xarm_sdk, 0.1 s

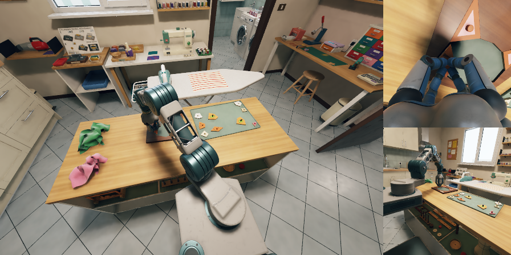R 616 286 50, 0 -1 -100, -38 -93 1, 7, tips 0 -12 158, 13 0 157, 0 14 157, -13 0 158. Base. Camera 14 147 752, 61 -13 -78, -21 -98 0
arm.set_servo_cartesian([615.9, 286.3, 49.7, 179.4, -0.4, -22.2])
arm.set_gripper_position(37)
arm.move_thumb(0.0, -11.6, 157.8)
arm.move_index(13.2, 0.0, 156.9)
arm.move_middle(0.0, 14.4, 157.2)
arm.move_ring(-12.8, 0.0, 157.6)
base.move(0.0, 0.0, 0.0)

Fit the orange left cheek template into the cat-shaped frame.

arm.set_servo_cartesian([615.9, 286.3, 45.2, 179.4, -0.4, -22.2])
arm.set_gripper_position(0)
arm.move_thumb(0.0, -4.4, 154.4)
arm.move_index(3.8, 1.0, 151.8)
arm.move_middle(-1.0, 3.2, 151.3)
arm.move_ring(-1.7, 1.0, 152.4)
base.move(0.1, 0.0, 0.0)
